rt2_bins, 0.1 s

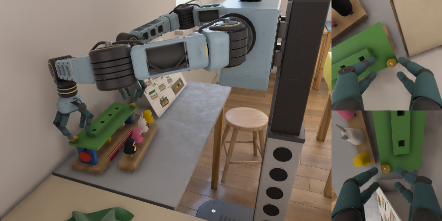R 486 -5 153, -1 1 -100, 100 -6 -1, 35, tips 19 -25 131, 19 25 131, -19 25 131, -19 -26 131. L 551 284 143, 0 0 -100, 39 92 0, 47, tips 19 32 131, 19 -32 131, -19 -31 131, -19 31 131. Base. Camera -39 902 631, 34 -81 -47, -93 -37 -3

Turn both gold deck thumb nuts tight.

0 128 128 125 128 128 130 175 128 128 128 128 128 128 128 128 128 128 128 128 123 110 131 129 128 88 142 128 128 128 128 128 128 128 128 128 128 128 128 128 128 128
